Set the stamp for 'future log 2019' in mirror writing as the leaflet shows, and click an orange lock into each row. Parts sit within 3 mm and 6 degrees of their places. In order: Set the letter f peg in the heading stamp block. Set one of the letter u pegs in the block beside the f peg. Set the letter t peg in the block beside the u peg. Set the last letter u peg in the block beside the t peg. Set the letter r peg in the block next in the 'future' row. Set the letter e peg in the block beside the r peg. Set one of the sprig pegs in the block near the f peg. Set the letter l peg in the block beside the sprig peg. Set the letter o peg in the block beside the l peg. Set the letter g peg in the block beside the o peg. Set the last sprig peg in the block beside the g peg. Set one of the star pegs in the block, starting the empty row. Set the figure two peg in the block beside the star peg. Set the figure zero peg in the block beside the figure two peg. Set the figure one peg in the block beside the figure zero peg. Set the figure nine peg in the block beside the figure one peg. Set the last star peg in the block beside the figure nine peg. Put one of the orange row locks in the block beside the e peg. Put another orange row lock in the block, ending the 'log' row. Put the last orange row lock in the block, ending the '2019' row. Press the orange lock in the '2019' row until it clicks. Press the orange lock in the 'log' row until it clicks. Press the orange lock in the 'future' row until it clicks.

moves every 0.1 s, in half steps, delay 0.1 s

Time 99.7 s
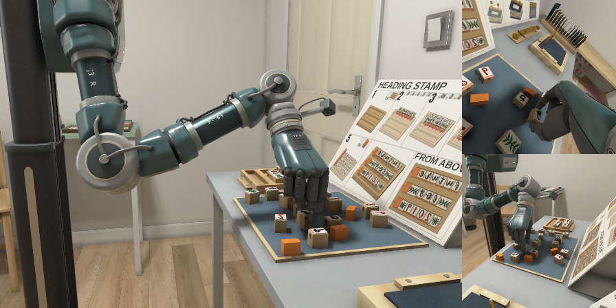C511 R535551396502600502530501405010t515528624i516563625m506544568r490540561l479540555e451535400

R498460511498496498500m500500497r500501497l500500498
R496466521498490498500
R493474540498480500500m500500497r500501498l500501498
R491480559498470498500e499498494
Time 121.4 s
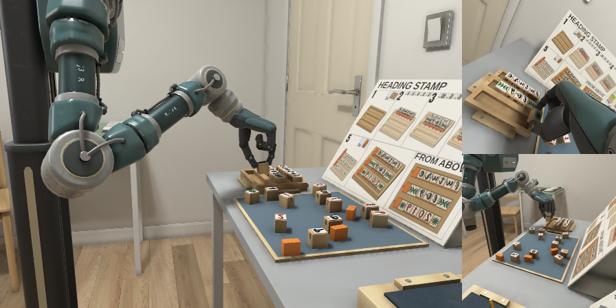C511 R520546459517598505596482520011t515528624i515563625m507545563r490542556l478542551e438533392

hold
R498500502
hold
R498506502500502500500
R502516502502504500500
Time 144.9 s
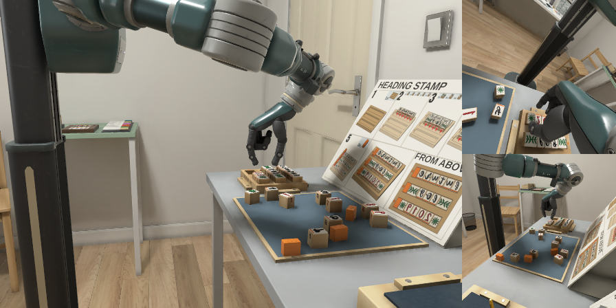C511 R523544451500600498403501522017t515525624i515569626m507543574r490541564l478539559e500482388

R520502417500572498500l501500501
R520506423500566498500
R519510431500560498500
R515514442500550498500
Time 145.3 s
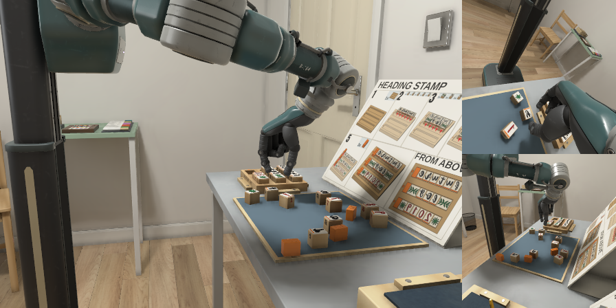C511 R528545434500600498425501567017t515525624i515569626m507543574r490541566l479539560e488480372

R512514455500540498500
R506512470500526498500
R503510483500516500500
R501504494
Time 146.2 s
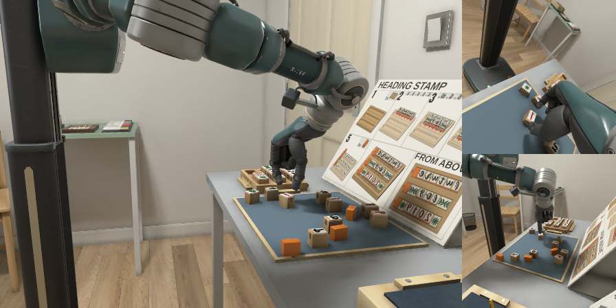C511 R531550427500600499443501582018t515524624i515570626m507543574r490541566l479539560e482480367

R498524502
R496520503
R496514501
R498508500
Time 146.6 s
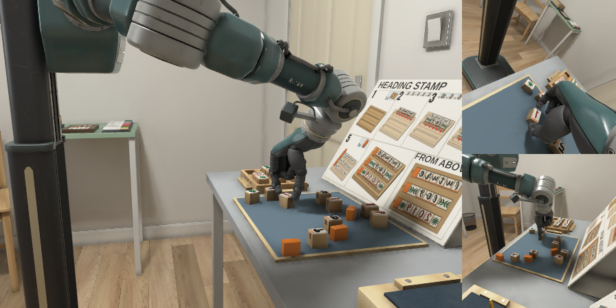C511 R530555427500600499443501582019t515523624i515571626m507543574r490541566l479539560e483482368

hold
hold
hold
Rt500505500i500494500
hold
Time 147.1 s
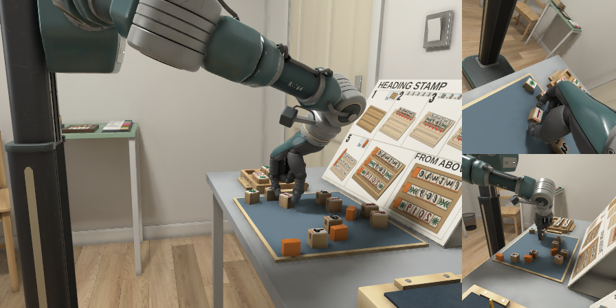C511 R531556427500600499443501582018t515524624i515570626m507543574r490541566l479539560e483482368

Rt500505500i500494500
Rt500505500i500494500
Rt501504499i501494499
Rt501512497i502487496m500500498r500500498l500500498
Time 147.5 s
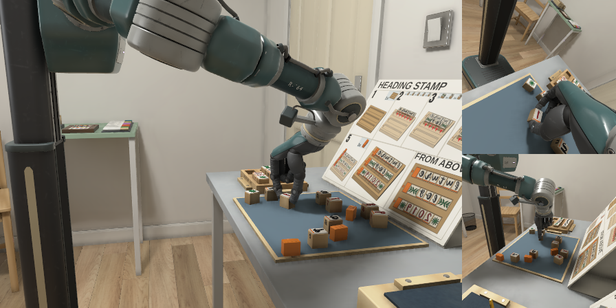C511 R531555427500600499443501582012t515527625i515564626m507543574r490541565l479539560e483482368

Rt502520493i504480492m500500497r500500497
Rt501522493i503480492m500500497l501500497
R496494503t502523492i503479492m500500497r500500497
R496486503t502522493m500500497r500500497l501500498
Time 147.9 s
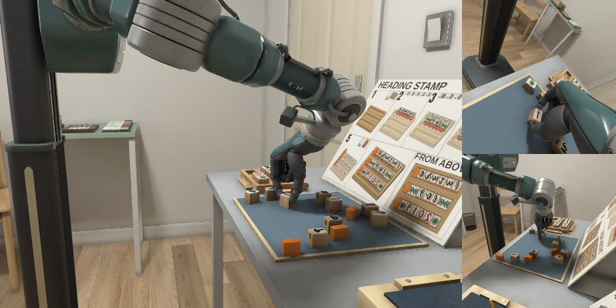C511 R531555427500600499443501582010t515528624i515563625m507543571r490541562l479539557e483482368

R498474502m500500497l500500498
R498462500m500500497r500500497l500500498
R496460503500502500500e498480492
R495464507500508500500m500500497r500501497l500501498
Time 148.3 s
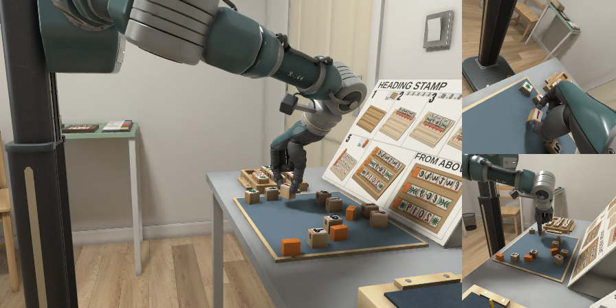C511 R530548427501600499444501583010t515528624i515563625m507544567r490540559l479540554e482479366

R495470517502518502500
R493478526502528502500m500500497l500501498
R488484535502542502500
R484490546504554501500m500501498r499501499
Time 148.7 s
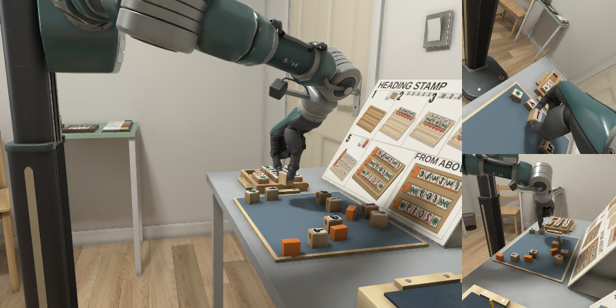C511 R529544432499600501462499592010t515528624i515563625m507544564r490541557l479541552e479477363

R482494552504562501500l500501499
R480498555504564501500
R482498552506564499500
R481498550506562497500
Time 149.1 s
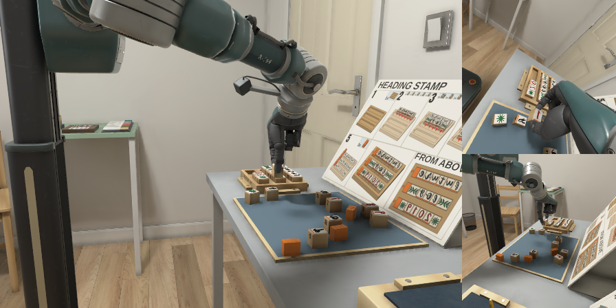C511 R526543443499600504508496600011t515528624i515563625m507545563r490542556l478542551e473475359

R483498550506560497500
R483498548506556497500
R482498546506552497500r500501499
R481498549504552497500e495540507
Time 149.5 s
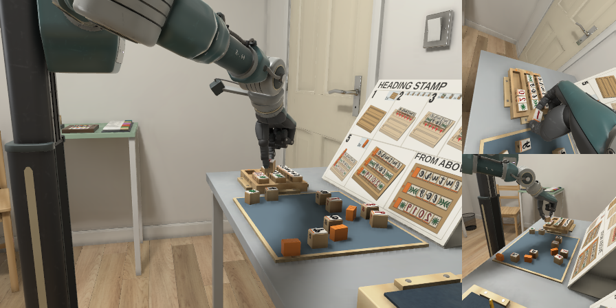C511 R523542453504600508547491588011t515528624i515563625m507545563r490542556l478542551e472476358

R483496550504556497500e499558516
R485496550503560495500e505570527
R486496552505562493500e512580542
R484500552503562493500e519588557
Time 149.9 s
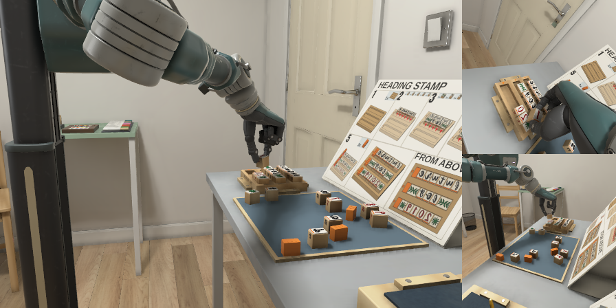C511 R519542463509599509579488561011t515528624i515563625m507545563r490543556l478542551e473491365

R485506550503558493500e520592572
R488512543501550494500e516584574
R488516535499540496500e511570567
R490516524499530496500e506550552
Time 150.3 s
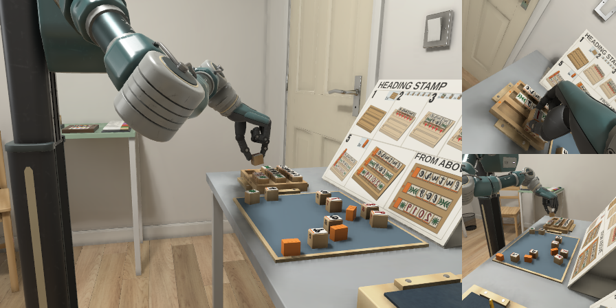C511 R517544472515599507595484527011t515528624i515563625m507545563r490543556l478542551e476508380

R491514516500518498500
R493510507498510498500
R496504503
R498500502
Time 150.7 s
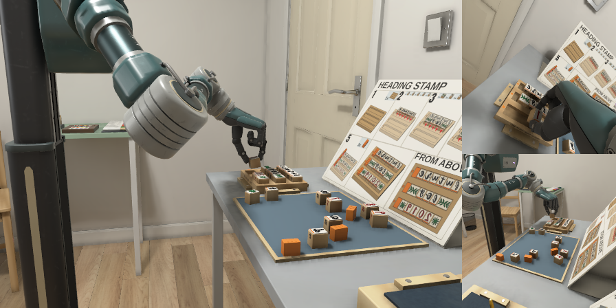C511 R516546474517598505597483518011t515528624i515563625m507545563r490543556l478542551e477513385

hold
hold
R500502502502500500500
R503506504504502501500
R503510504504502501500
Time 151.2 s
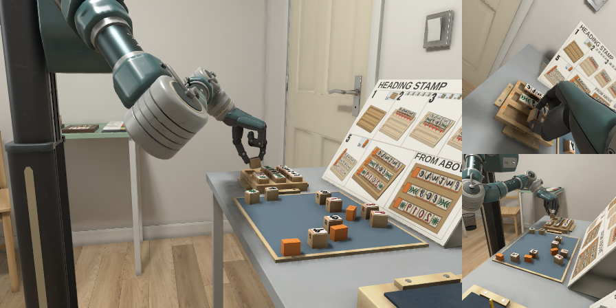C511 R517547474516598506597483517011t515528624i515563625m507545563r490543556l478542551e476513384

R501514504
R498516502
R496518503
R496516503
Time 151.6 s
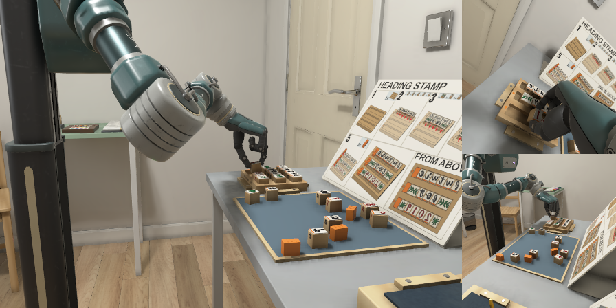C511 R517551475516598507597483517011t515528624i515563625m507545563r490543556l478542551e475514384

R498512500
R496508501
R494504499
R496504499499500506500
